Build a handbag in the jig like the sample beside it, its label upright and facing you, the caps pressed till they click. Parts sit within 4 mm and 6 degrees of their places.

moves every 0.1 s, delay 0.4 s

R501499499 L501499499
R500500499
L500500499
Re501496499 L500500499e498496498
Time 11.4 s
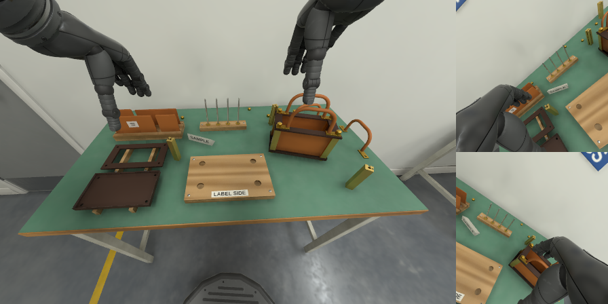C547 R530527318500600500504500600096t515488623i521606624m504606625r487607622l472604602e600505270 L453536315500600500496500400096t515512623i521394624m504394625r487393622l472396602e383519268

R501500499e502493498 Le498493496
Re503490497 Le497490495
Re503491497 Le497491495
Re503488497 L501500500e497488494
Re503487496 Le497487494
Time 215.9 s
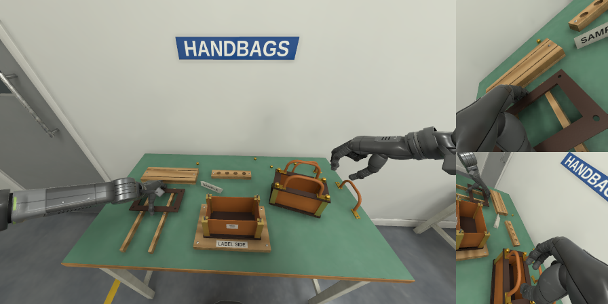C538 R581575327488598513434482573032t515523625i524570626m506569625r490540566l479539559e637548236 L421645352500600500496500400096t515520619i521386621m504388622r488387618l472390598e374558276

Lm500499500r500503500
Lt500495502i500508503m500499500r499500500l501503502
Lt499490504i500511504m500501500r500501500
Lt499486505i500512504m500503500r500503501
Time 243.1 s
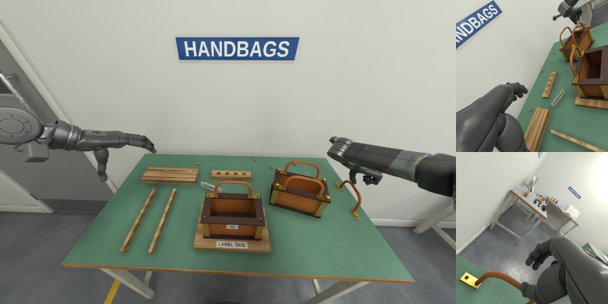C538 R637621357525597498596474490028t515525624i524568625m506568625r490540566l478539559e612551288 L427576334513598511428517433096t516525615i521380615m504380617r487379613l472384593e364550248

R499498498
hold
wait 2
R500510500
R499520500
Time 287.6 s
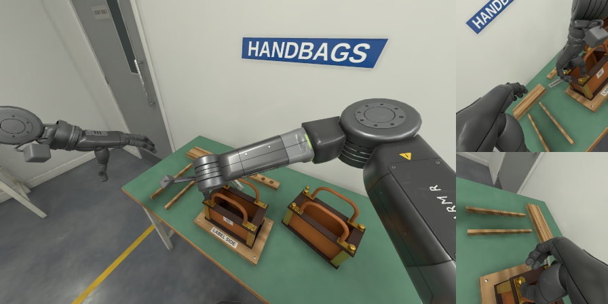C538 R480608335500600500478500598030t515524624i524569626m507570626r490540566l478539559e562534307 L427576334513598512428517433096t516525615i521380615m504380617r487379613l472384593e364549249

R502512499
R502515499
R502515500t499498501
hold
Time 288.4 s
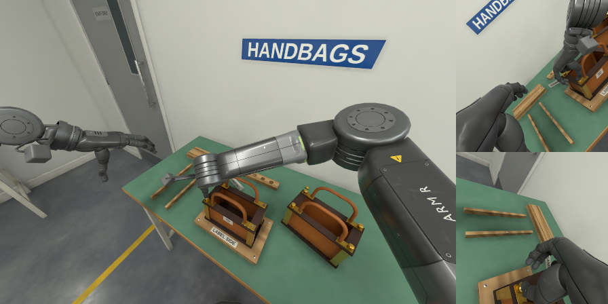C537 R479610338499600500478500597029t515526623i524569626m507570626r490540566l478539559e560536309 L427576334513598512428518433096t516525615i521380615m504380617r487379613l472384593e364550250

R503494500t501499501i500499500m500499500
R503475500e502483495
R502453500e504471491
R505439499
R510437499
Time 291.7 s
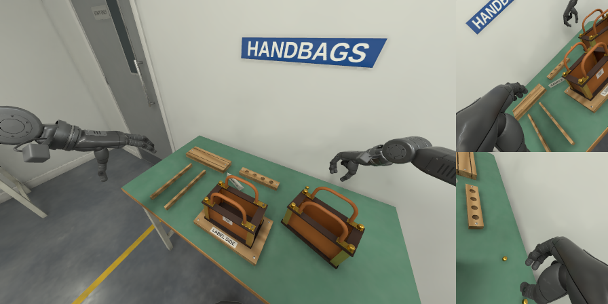C537 R615611358499600500478500598029t515525625i524568626m507569626r490540566l478539559e631550259 L426576334513598512428517433096t516525615i521380615m504380617r487379613l472384593e363550249

R511549501
R503540500
R500526500
hold
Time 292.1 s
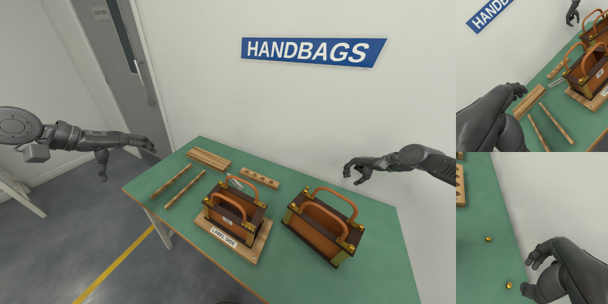C538 R632624360499600500478500598029t515525625i524568626m507569626r490540566l478539559e629556263 L426576334513598512428517433096t516525615i521380615m504380617r487379613l472384593e363550248

hold
hold
R500499499
R500501499
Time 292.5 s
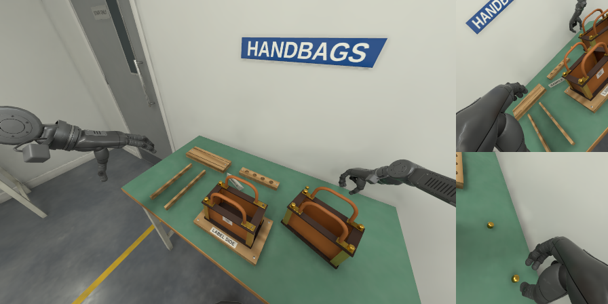C538 R633636360499600500478500598029t515525625i524568626m507569626r490540566l478539559e628561266 L426576334513598512428517433096t516525615i521380615m504380617r487379613l472384593e363550248

R499507499
R498514500500500499500
R498520500
R498521500e496509507
R499519500e496509506
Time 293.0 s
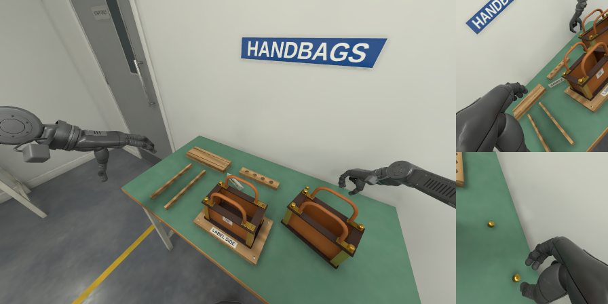C538 R633637360500600500478500598029t515525625i524568626m507569626r490540566l478539559e628562266 L426576334513598512428517433096t516525615i521380615m504380617r487379613l472384593e363550248

R500516499e496507505
R500510500
hold
hold
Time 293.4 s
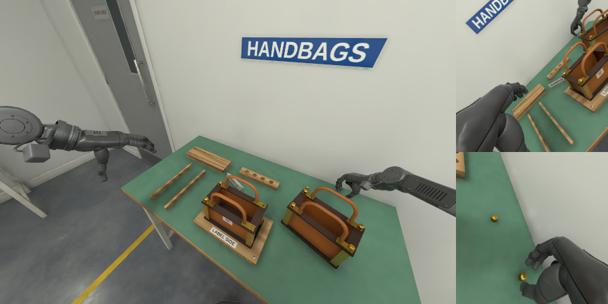C538 R632644360500600500478500597029t515525625i524568626m507569626r490540566l478539559e627565267 L426576334513598511428517433096t516525615i521380615m504380617r487379613l472384593e363549248

R500500499t500505500i500496500m500497500
Rt500507500i500494500m500494500
Rt500508500i500493500
Rt500508499i500493500m500494500
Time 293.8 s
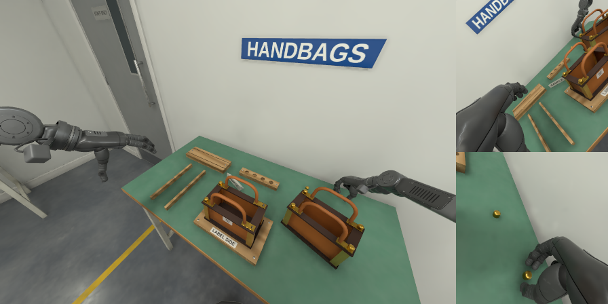C537 R632648361500600500478500598029t515525625i524568626m507569626r490540566l478539559e626567269 L427576334513598512428517433096t516525615i521380615m504380617r487379613l472384593e364550249

Rt500508499i500493500m500494500
Rt500507499i500493499m500494499
Rt500501499i499498499m500494499
Rt501505499i499497499m500498499
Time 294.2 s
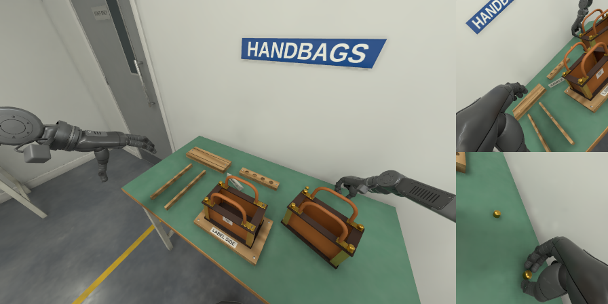C537 R632648361501600500478500598015t515531625i524560626m507562626r490540566l478539559e626567269 L427576334513598512428517433096t516525615i521380615m504380617r487379613l472384593e364550249

Rt501509497i499495498m499497498r500500497l501500498
hold
Rr500500497l501500497
Rr500500497
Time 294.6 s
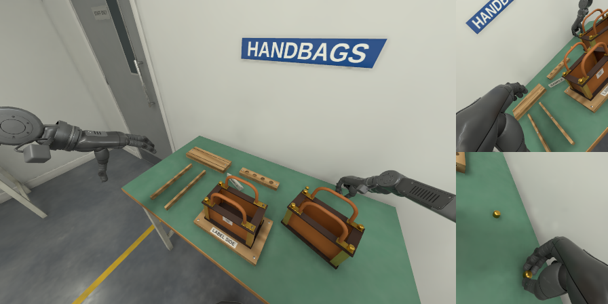C537 R632648361500600500478500598010t515533625i524557626m507558626r490540566l478539559e626567269 L427576334513598511428517433096t516525615i521380615m504380617r487379613l472384593e364550248

Rr500500497l500500498
Ri498495499r500500497l500500498
hold
Rr500501498l500501498
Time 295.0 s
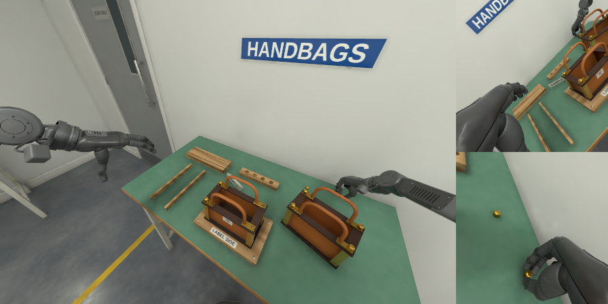C537 R632648361500600500478500598008t515534624i525557625m506558625r490540562l479539556e626567269 L426576334513598512428517433096t516525615i521380615m504380617r487379613l472384593e363550249

R501493500
R501482500
R500464500r500501499l500501499
R499450499
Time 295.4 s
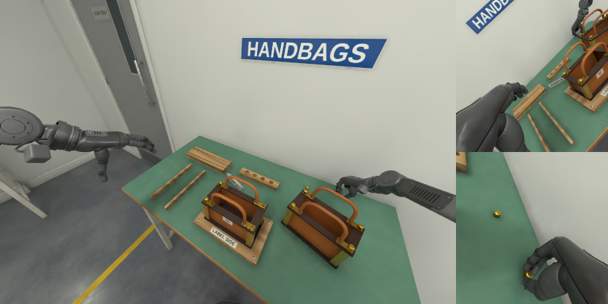C537 R632648361500600500478500597008t514534624i524557626m506558625r490540560l479539554e626567269 L427576334513598512428517433096t516525615i521380615m504380617r487379613l472384593e364550249

R499440499
R500436500i499494498r499501499e506472488
R500436500
R500435500
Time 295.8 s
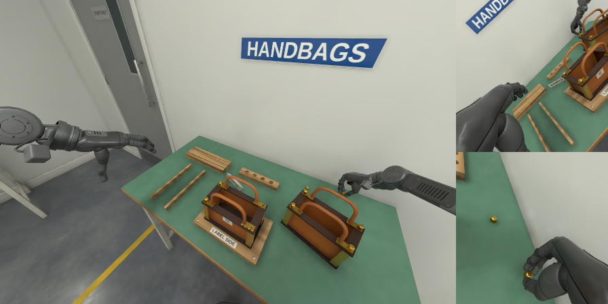C538 R632637360501600500478500598008t514534624i524557626m506558625r490541558l478541553e628561266 L426576334513598511428517433096t516525615i521380615m504380617r487379613l472384593e363550248

R499436499
R498435499
R490441495500501500500e501481493
R476450489500503500500e503481487
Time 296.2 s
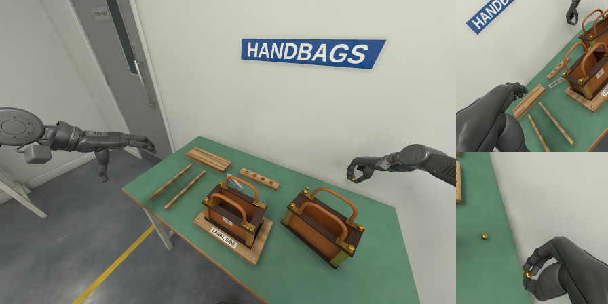C537 R633614361501600500478500598008t514534624i524557626m506558625r490542557l478541552e630553262 L427577334513598511428517433096t516525615i521380615m504380617r487379613l472384593e363550249

R460466482500505500500
R450485476500507500500
R444499474500508500500
R442506473499508501500
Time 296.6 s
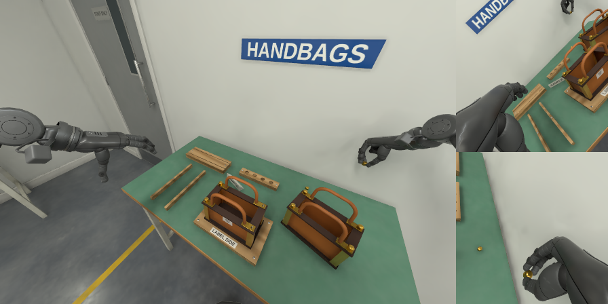C537 R630593360501600500479500598008t514534624i524557626m506558625r490542557l478541552e631547260 L426576334513598511428517433096t516525615i521380615m504380617r487379613l472384593e363550248

R442507474499507501500
R443506474500507501500m500498500
R442506474500507501500e499494501
R442506473500508501500e497491507
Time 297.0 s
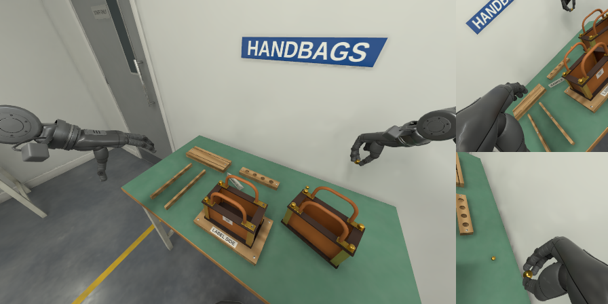C538 R609588349501600500489500599008t514534624i524557626m506558625r490542557l478541552e634544251 L426575334513598512428517433096t516525615i521380615m504380617r487379613l472384593e364549249

R442506473499508500500
R442506473499508500500
R443506474500507501500
R443507474500507501500
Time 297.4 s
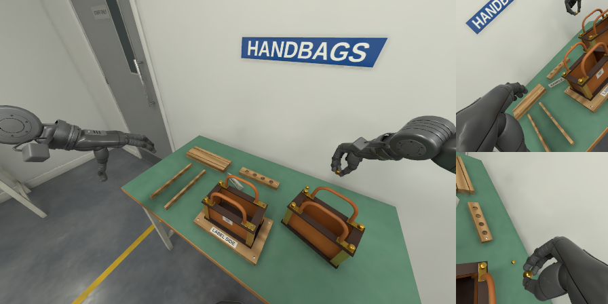C537 R587591339501600501498499600008t514534624i524557626m506558626r490542557l478541552e634543250 L427576334513598512428517433096t516525615i521380615m504380617r487379613l472384593e364550249

R443507474500508501500e476480541
R443506474499508500500
R443506474499508500500
R443506474500508501500
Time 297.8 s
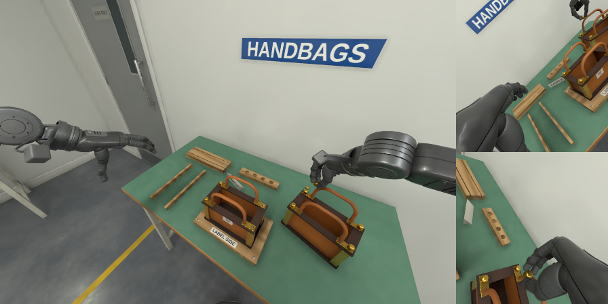C537 R566593329501600501508499600008t514534624i524557626m506558626r490542557l478541552e629539260 L427576334513598511428517433096t516525615i521380615m504380617r487379613l472384593e364550249

R443506473500508501500e442482554
R443506473500508501500e434483552
R445510474499507500500e429489548
R450519477499506500500e430500542
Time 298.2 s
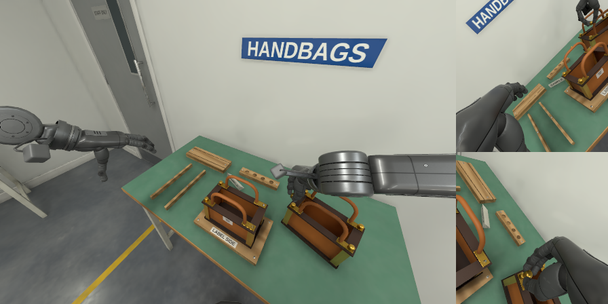C537 R547595320501600500517500599008t514534624i524557626m506558626r490542557l478541552e620533274 L427576334513598512428517433096t516525615i521380615m504380617r487379613l472384593e364550249

R464525483500505500500
R481528490500503501500
R496523496
R502513499
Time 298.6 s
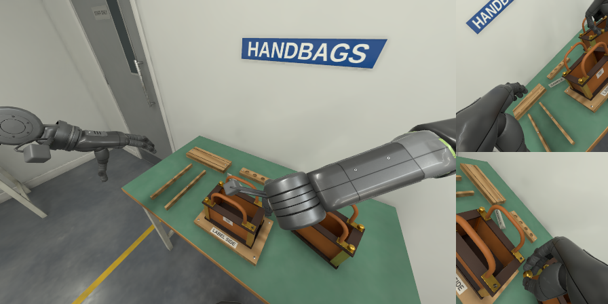C537 R525599310501600500527500596008t514534624i524557626m506558626r490542557l478541552e596527294 L427576334513598512428517433096t516525615i521380615m504380617r487379613l472384593e364549249

hold
hold
hold
hold
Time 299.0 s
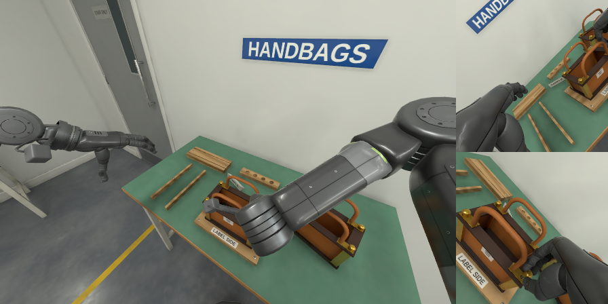C537 R518609307500600500530500595008t514534624i524557626m506558626r490542557l478541552e581533303 L427576334513598511428517433096t516525615i521380615m504380617r487379613l472384593e364549249

hold
R501502500
R500504500
R500506499
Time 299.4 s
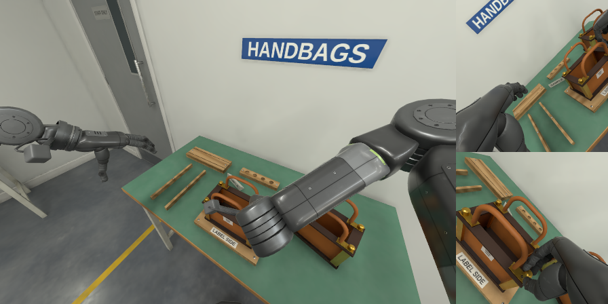C537 R518609307500600500530500595008t514534624i524557626m506558626r490542557l478541552e581533303 L427576334513598511428518433096t516525615i521380615m504380617r487379613l472384593e364550249

R500505500
R501505500
R501505500
R501503499
hold
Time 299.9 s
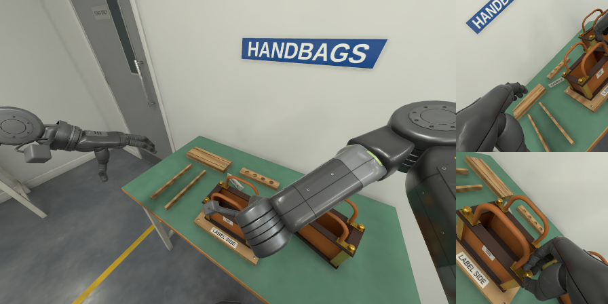C537 R518611307500600500530500595008t514534624i524557626m506558626r490542557l478541552e580534304 L427576334513598511428517433096t516525615i521380615m504380617r487379613l472384593e364550249

hold
hold
Rt503507498i498493497m500497498
R500500500
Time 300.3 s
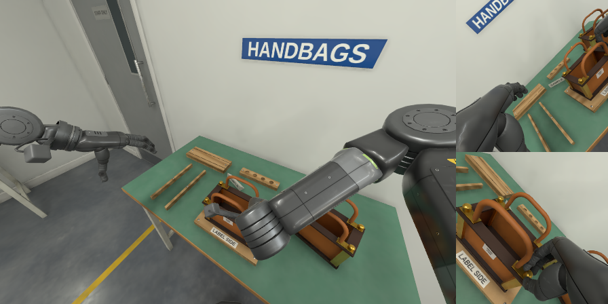C537 R518612307500600500530500595008t514534624i524557626m506558626r490542557l478541552e580535304 L427576334513598511428517433096t516525615i521380615m504380617r487379613l472384593e364550249

hold
hold
Rt501506499i499496499m500499500r500500501
Rl501500501
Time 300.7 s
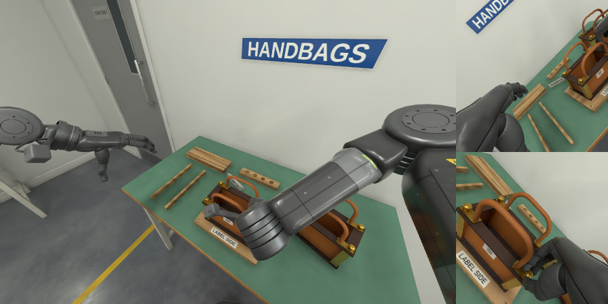C537 R518613307500600500530500595008t515534624i524556626m506558625r490542557l478541552e580535304 L427576334513598511428517433096t516525615i521380615m504380617r487379613l472384593e364550249

Rr500500501
Rt501505499i499496499
Rt501502500i500499500m500499500l500500499
Rt500499500i500501500m500501500r500500499
Rt500499500
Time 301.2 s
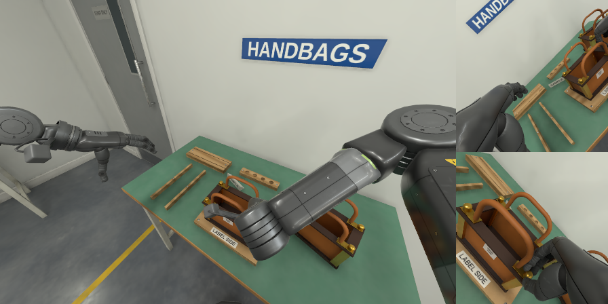C537 R518613307500600500530500595009t514533625i524556626m506558625r490542558l478541553e580535304 L427576334513598511428517433096t516525615i521380615m504380617r487379613l472384593e364550249

Rt500498500i500502500m500502500
Rt500497500i500503500m500503500
Rt501495500i500507500m500506500r500500501l500500501
Rt501492499i500511499m500509499r500498503l501498503
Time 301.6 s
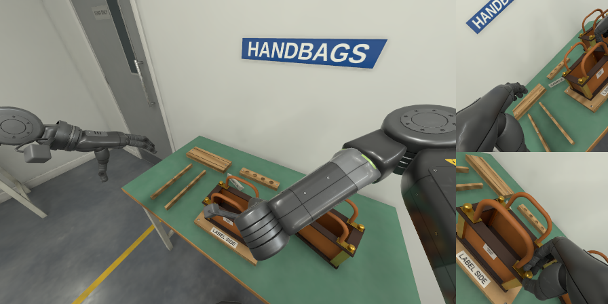C537 R518613307500600500530500595010t514533625i524557626m506558626r490542558l478541553e580535304 L427576334513598512428517433096t516525615i521380615m504380617r487379613l472384593e364550249

Rt501495500m500507500r500497504
Rt500497500i500505500r500498504l501498503
Ri500501500r500500502l501499503
Rr500500502l500500502
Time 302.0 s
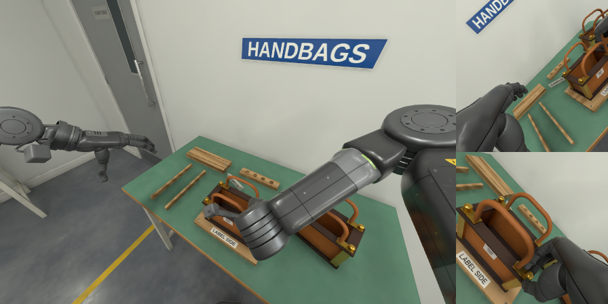C537 R518613307500600500530500595018t514529625i524561626m506562626r490542558l478541552e580535304 L427576334513598511428517433096t516525615i521380615m504380617r487379613l472384593e364550249

R501498500r500500502l500500502
R502491503t500501500r500500502
R504483506l500500502
R506485512r500501501e511487492
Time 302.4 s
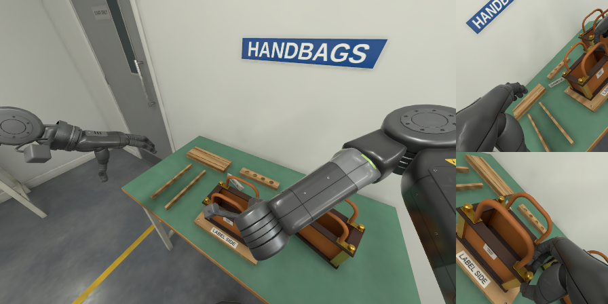C537 R518613307500600500530500595031t515524625i524569625m506569626r490539563l479538557e580535304 L427576334513598511428517433096t516525615i521380615m504380617r487379613l472384593e364550249

R508494516r500501501
R507503513
R504507507
R501509501
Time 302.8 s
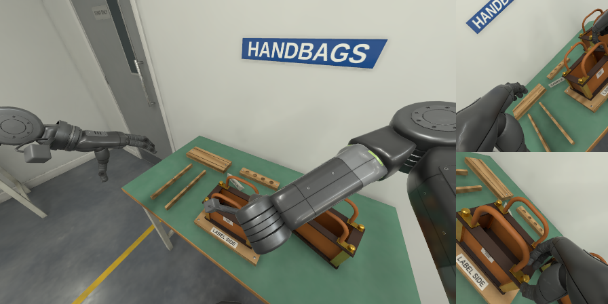C537 R519608309500600500530500595030t515524625i524569625m506569626r490539565l478538559e583532302 L427576334513598511428517433096t516525615i521380615m504380617r487379613l472384593e364549249

R500509499
R501513498
R502515499t501498500
R503515500
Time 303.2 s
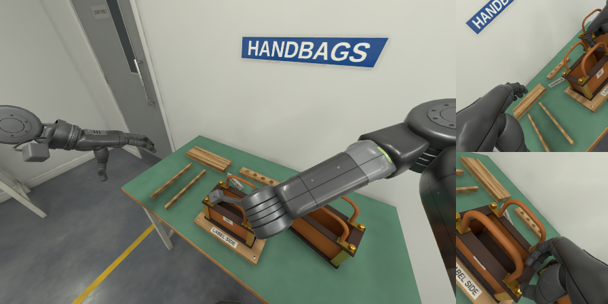C538 R520609313500600500530500595030t515525625i524569625m506569626r490540566l478539560e585532302 L427576334513598512428517433096t516525615i521380615m504380617r487379613l472384593e364549249

hold
R503514500t502496502
Rt502495502
hold
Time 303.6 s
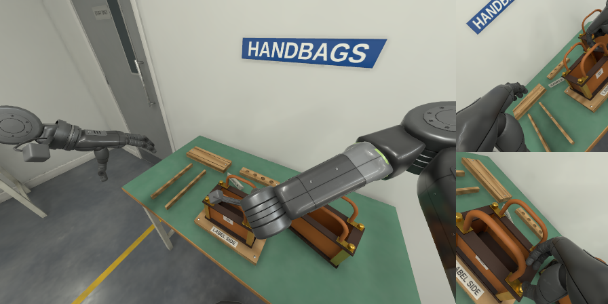C537 R520610314499600500530500595028t514527623i524569625m506569626r490540566l478539560e585534303 L427576334513598512428518433096t516525615i521380615m504380617r487379613l472384593e364550249

R503507499t501495502m500499500
R503495499t501500501i500498500m500497499r500500499l501501499
R504478501t501503500i500497499m500496498r500500497l501500497
R505459504t501505499i499496499m500497499l501500497e509473487
R515456510501498499500t500499501i500501501m500502501r500500502l500500501
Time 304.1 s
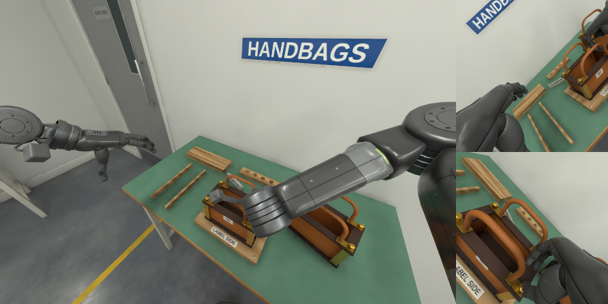C537 R520610313499600499530501595028t514526623i524569625m506569626r490540566l478539560e586533303 L427576334513598512428518433096t516525615i521380615m504380617r487379613l472384593e364549249

R529470520501494500500t500497501i500502501r500500502l500500502
R542490529500492500500r500500502
R548503534500491500500l500500501
R548510535500491500500
